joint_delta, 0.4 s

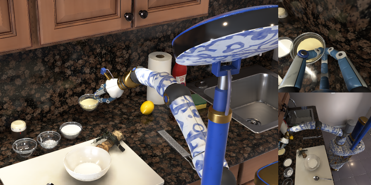R joints 9 56 1 51 52 42 40, 837 23 112, 66 45 -61, 32 -89 -31, 0, tips 0 -11 145, 4 1 146, -5 3 146. Torso joints 519. Camera -767 849 1100, 74 -48 -47, -53 -85 3

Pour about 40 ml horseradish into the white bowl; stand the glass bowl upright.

R498472499525498502506528t500522486i470484474m528484475
